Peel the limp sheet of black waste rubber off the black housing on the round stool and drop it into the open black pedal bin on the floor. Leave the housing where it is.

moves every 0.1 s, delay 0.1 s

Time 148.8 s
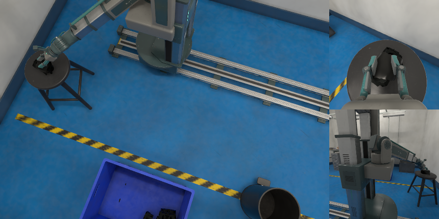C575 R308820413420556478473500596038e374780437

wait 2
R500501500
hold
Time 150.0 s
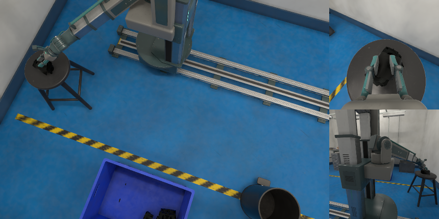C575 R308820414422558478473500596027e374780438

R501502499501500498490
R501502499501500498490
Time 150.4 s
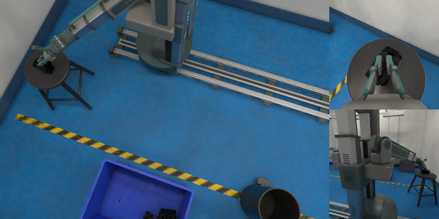C575 R308820414423560479473499596010e373779437

hold
hold
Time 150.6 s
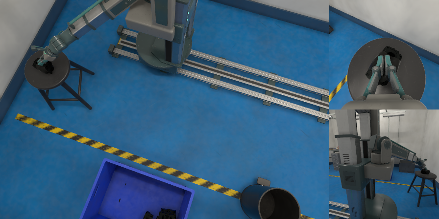C575 R308820413424561479473500596003e373778437

hold
R500497500
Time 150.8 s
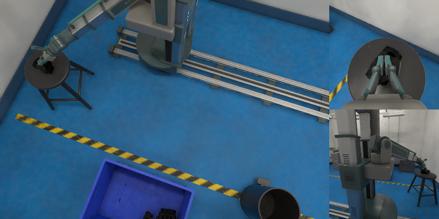C575 R308820414424561479473500596003e372778437

R500491500
R500480499500500500495
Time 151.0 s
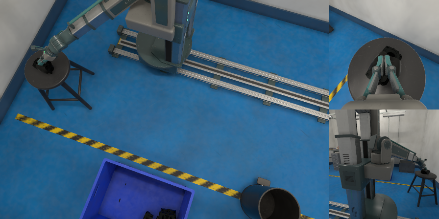C575 R308820413424561479473500596002e372778437

R500469499
R501458496
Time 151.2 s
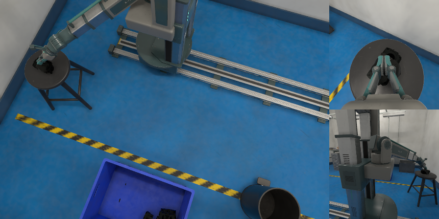C575 R308816413424561479473500596002e372776437

R501449492500499500500
R502447480500498501500
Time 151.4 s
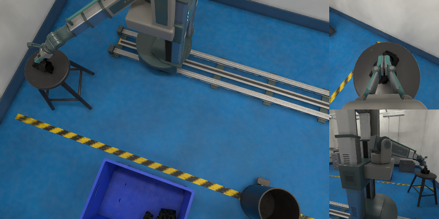C575 R308809413424562479473500596002e373770437

R502450467
R503463455499498502500
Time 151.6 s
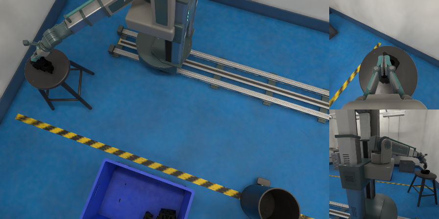C575 R308800410424561478472500596002e373763435

R503476451499498502500
R503488455
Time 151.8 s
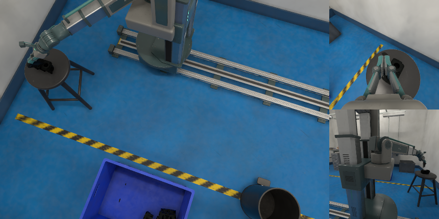C575 R309794402424561477471500596002e373757430

R503494463500498501500
R502498476
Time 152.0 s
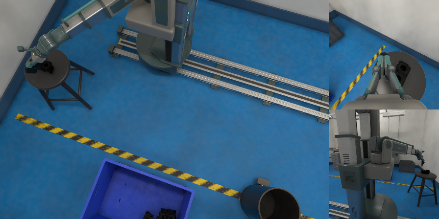C575 R309792394424560476470500595002e373755423

hold
hold
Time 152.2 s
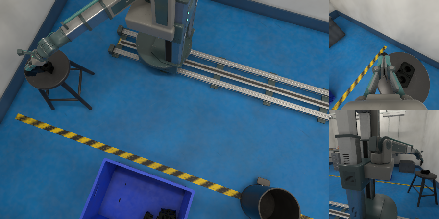C575 R310792390424560476469500595002e373755419

hold
hold
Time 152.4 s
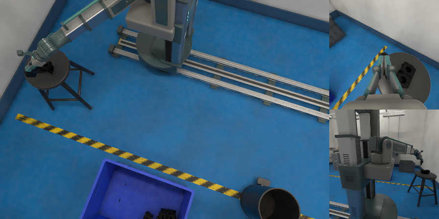C575 R310792390424560475469500595002e373755418

hold
hold
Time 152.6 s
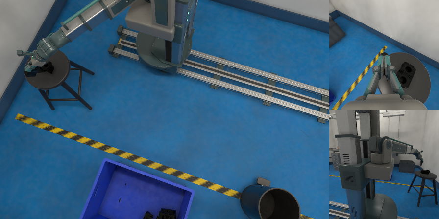C575 R310792390424560475469500595002e373755418

B497500502
B492500505
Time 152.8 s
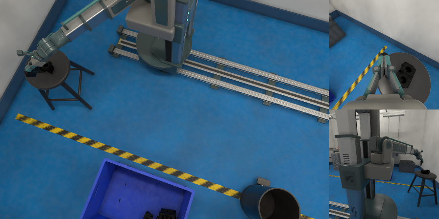C575 R310792390424560475469500595002e373755418

B487500509
B482500512
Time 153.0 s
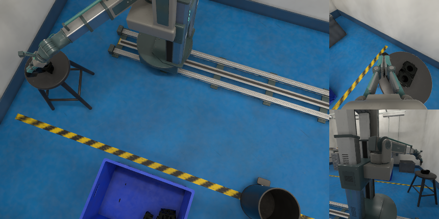C575 R313792387424560475468500595002e375755417

B477500516
B472501519
